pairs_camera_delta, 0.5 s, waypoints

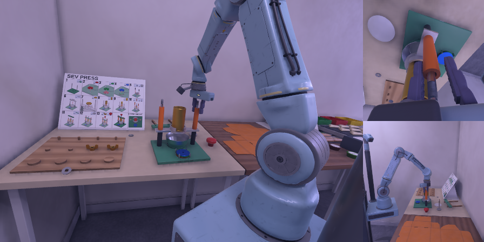R 62 -53 751, -10 95 30, 73 28 -62, 29. Base. Camera 351, 10 -95 -30

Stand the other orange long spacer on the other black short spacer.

position x=+4 y=-38 z=-12 rotation rx=-0.6 ry=-0.1 rz=-0.2
